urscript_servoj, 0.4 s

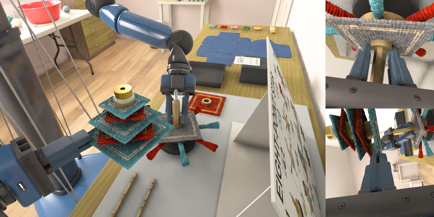R joints 48 4 72 85 -108 165, 428 -290 207, 49 87 0, 0 0 -100, 3. L joints -15 16 64 45 -65 -79, 535 -56 91, 12 -69 -71, 98 17 0, 32. Torso joints 816. Base. Camera 664 -502 473, -28 75 -59, 95 31 -6
servoj([0.8445, 0.0631, 1.2644, 1.4882, -1.8935, 2.8827]) # right
rq_move(248) # right
servoj([-0.2676, 0.2832, 1.1096, 0.7801, -1.1332, -1.3780]) # left
rq_move(169) # left
set_torso([0.816])
set_base([0.000, 0.000, 0.0000])

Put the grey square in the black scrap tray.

servoj([0.8448, 0.0635, 1.2623, 1.4909, -1.8945, 2.8803]) # right
rq_move(254) # right
servoj([-0.2680, 0.2469, 1.3852, 0.7214, -1.3102, -1.2049]) # left
rq_move(255) # left
set_base([0.000, 0.000, -0.0001])
